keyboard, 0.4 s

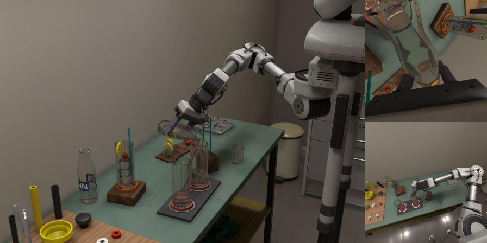R -32 673 1501, -59 81 2, -70 -50 -52, 56. Base. Camera 1701, 0 39 92, 100 1 0

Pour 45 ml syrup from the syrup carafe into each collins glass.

> f3 s1 k1 l1 x10
